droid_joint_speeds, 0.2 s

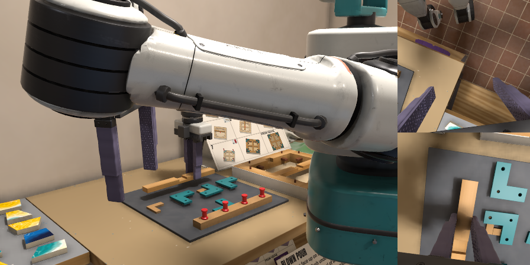R joints 77 61 -85 79 -95 83 140, 507 -429 47, 1 0 -100, -85 53 -1, 27. L joints 106 42 -88 110 107 -94 70, 407 141 239, 0 -8 -100, 0 100 -8, 113. Torso joints 356. Base. Camera 104 704 458, 31 -92 -23, -95 -32 -2

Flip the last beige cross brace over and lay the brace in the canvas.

[0.26, 0.04, 0.12, 0.19, 0.08, 0.41, 0.05, 1.00, -0.29, 0.30, 0.18, 0.06, 0.10, 0.47, -0.22, 0.43, 0.000, 0.000, 0.000, 0.00]
